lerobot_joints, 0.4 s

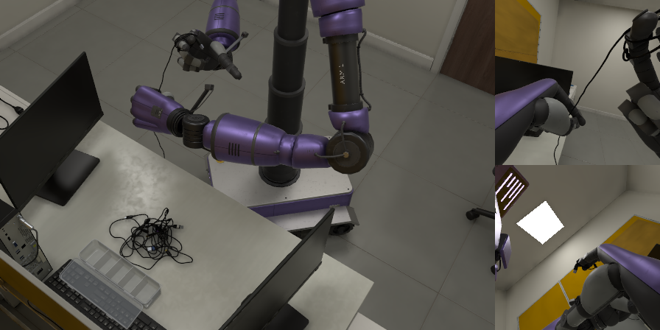R joints 15 17 -81 89 29 57 50, 332 211 1191, -14 93 33, 75 -12 65, 168, tips 26 -18 216, 41 180 219, 11 182 219, -17 70 115, -37 68 105. L joints -8 41 -23 110 100 -29 -21, 529 163 1018, -5 -81 -58, -92 27 -29, 0, tips 13 -86 213, 33 -80 217, 12 -79 110, -18 -75 98, -39 -73 89. Torso joints 765. Camera 471 1529 2286, -12 -62 -78, -98 17 2
{"right_j1.pos": 14.5, "right_j2.pos": 16.7, "right_j3.pos": -80.8, "right_j4.pos": 89.1, "right_j5.pos": 28.8, "right_j6.pos": 56.8, "right_j7.pos": 49.7, "right_grip.pos": 100, "right_thumb_x.pos": 26.0, "right_thumb_y.pos": -18.3, "right_thumb_z.pos": 216.2, "right_index_x.pos": 41.0, "right_index_y.pos": 180.2, "right_index_z.pos": 219.0, "right_middle_x.pos": 11.2, "right_middle_y.pos": 181.9, "right_middle_z.pos": 219.3, "right_ring_x.pos": -17.3, "right_ring_y.pos": 70.5, "right_ring_z.pos": 115.3, "right_little_x.pos": -37.1, "right_little_y.pos": 68.4, "right_little_z.pos": 104.5, "left_j1.pos": -8.1, "left_j2.pos": 41.1, "left_j3.pos": -23.3, "left_j4.pos": 109.7, "left_j5.pos": 100.4, "left_j6.pos": -28.5, "left_j7.pos": -21.3, "left_grip.pos": 0, "left_thumb_x.pos": 13.2, "left_thumb_y.pos": -86.1, "left_thumb_z.pos": 212.6, "left_index_x.pos": 33.0, "left_index_y.pos": -79.8, "left_index_z.pos": 216.6, "left_middle_x.pos": 11.6, "left_middle_y.pos": -79.0, "left_middle_z.pos": 109.5, "left_ring_x.pos": -17.8, "left_ring_y.pos": -75.2, "left_ring_z.pos": 98.0, "left_little_x.pos": -38.7, "left_little_y.pos": -73.2, "left_little_z.pos": 89.0, "t1.pos": 765.0}

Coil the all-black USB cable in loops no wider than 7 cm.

{"right_j1.pos": 13.5, "right_j2.pos": 15.4, "right_j3.pos": -79.2, "right_j4.pos": 87.9, "right_j5.pos": 28.7, "right_j6.pos": 58.0, "right_j7.pos": 47.1, "right_grip.pos": 100, "right_thumb_x.pos": 26.0, "right_thumb_y.pos": -18.3, "right_thumb_z.pos": 216.3, "right_index_x.pos": 41.0, "right_index_y.pos": 172.4, "right_index_z.pos": 221.0, "right_middle_x.pos": 11.2, "right_middle_y.pos": 182.9, "right_middle_z.pos": 219.1, "right_ring_x.pos": -17.7, "right_ring_y.pos": 69.8, "right_ring_z.pos": 115.3, "right_little_x.pos": -37.3, "right_little_y.pos": 68.5, "right_little_z.pos": 104.0, "left_j1.pos": -9.1, "left_j2.pos": 41.9, "left_j3.pos": -23.3, "left_j4.pos": 110.8, "left_j5.pos": 98.6, "left_j6.pos": -26.8, "left_j7.pos": -18.5, "left_grip.pos": 0, "left_thumb_x.pos": 28.2, "left_thumb_y.pos": -101.6, "left_thumb_z.pos": 206.9, "left_index_x.pos": 33.8, "left_index_y.pos": -63.4, "left_index_z.pos": 209.1, "left_middle_x.pos": 11.4, "left_middle_y.pos": -78.1, "left_middle_z.pos": 110.0, "left_ring_x.pos": -17.4, "left_ring_y.pos": -75.2, "left_ring_z.pos": 97.5, "left_little_x.pos": -37.7, "left_little_y.pos": -73.7, "left_little_z.pos": 89.1, "t1.pos": 765.1}
